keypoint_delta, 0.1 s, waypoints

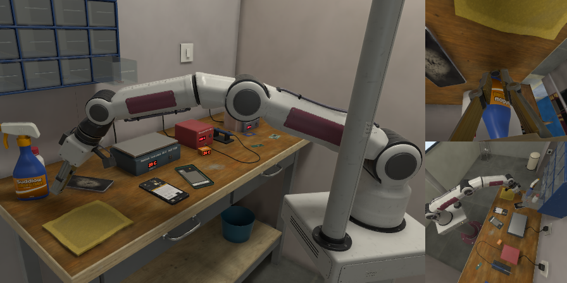R -396 446 745, -53 85 7, -13 0 -99, 17. Camera 1354, 2 37 93, 100 -5 0

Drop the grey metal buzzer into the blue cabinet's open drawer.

R501498500499499490501499509
